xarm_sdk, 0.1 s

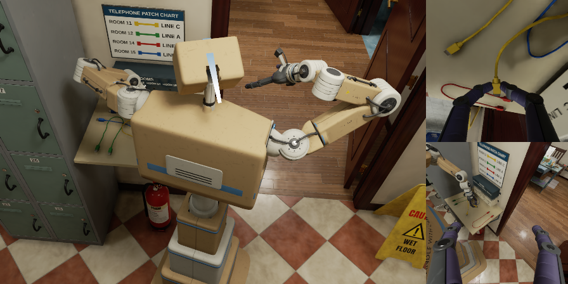R 248 -125 587, 48 64 -60, 84 -53 12, 126, tips 0 -74 146, 0 74 147. L 341 364 83, 17 -24 -96, 80 60 0, 9, tips 0 12 145, 0 -13 146. Base. Camera -798 -248 1383, 64 18 -74, 32 -95 4
right.set_servo_cartesian([248.1, -125.0, 587.0, 169.2, -52.1, 66.6])
right.set_gripper_position(850)
right.move_thumb(0.0, -74.4, 146.1)
right.move_index(0.0, 73.6, 146.7)
left.set_servo_cartesian([340.9, 363.8, 83.1, -179.7, 17.1, 126.9])
left.set_gripper_position(61)
left.move_thumb(0.0, 12.3, 145.4)
left.move_index(0.0, -13.3, 146.2)
base.move(0.0, 0.0, 0.0)

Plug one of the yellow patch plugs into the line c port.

right.set_servo_cartesian([248.3, -125.2, 586.9, 169.2, -52.1, 66.5])
left.set_servo_cartesian([352.3, 376.3, 82.6, -180.2, 17.2, 145.3])
left.set_gripper_position(0)
left.move_thumb(0.0, -5.7, 136.4)
left.move_index(0.0, 13.7, 131.2)
